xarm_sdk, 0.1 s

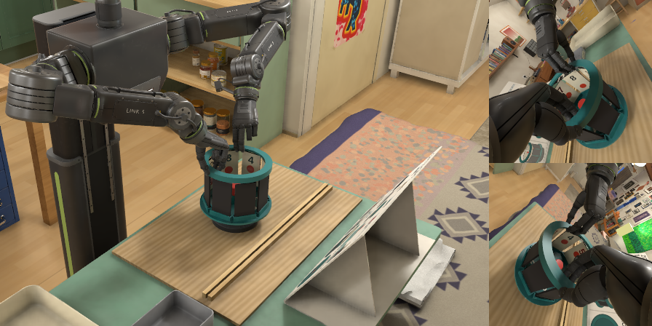R 448 -70 188, 12 -5 -99, 25 97 -2, 13, tips 13 27 104, 20 53 105, 6 53 106, -9 35 47, -18 35 43. L 427 73 180, 11 -5 -99, -51 86 -10, 13, tips 12 -26 104, 20 -51 106, 6 -51 106, -9 -36 47, -18 -35 43. Base. Camera 1185 -995 943, -48 70 -53, 81 59 4
right.set_servo_cartesian([448.3, -70.3, 188.2, -178.6, 7.3, 165.8])
right.set_gripper_position(139)
right.move_thumb(12.9, 27.0, 104.2)
right.move_index(20.1, 52.6, 105.2)
right.move_middle(5.8, 53.0, 105.6)
right.move_ring(-8.8, 35.5, 46.9)
right.move_little(-18.3, 35.1, 42.5)
left.set_servo_cartesian([427.0, 73.1, 180.3, -174.3, 3.9, -148.9])
left.set_gripper_position(134)
left.move_thumb(12.3, -25.8, 104.0)
left.move_index(19.8, -50.8, 105.6)
left.move_middle(5.9, -51.4, 105.9)
left.move_ring(-8.6, -36.2, 47.2)
left.move_little(-18.3, -35.1, 43.1)
base.move(0.0, 0.0, 0.0)

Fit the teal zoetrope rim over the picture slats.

right.set_servo_cartesian([450.9, -73.9, 187.8, -178.6, 7.4, 165.7])
right.set_gripper_position(5)
right.move_thumb(14.5, 40.2, 100.1)
right.move_index(18.6, 44.6, 102.8)
right.move_middle(5.1, 44.5, 102.0)
right.move_ring(-8.6, 35.2, 47.1)
right.move_little(-17.9, 35.1, 42.4)
left.set_servo_cartesian([429.0, 70.1, 180.7, -174.3, 4.0, -148.9])
left.set_gripper_position(3)
left.move_thumb(12.6, -38.7, 100.0)
left.move_index(18.4, -42.9, 102.6)
left.move_middle(5.2, -43.2, 102.4)
left.move_ring(-8.7, -36.5, 47.0)
left.move_little(-18.0, -35.2, 43.1)
base.move(0.0, 0.1, 0.0)
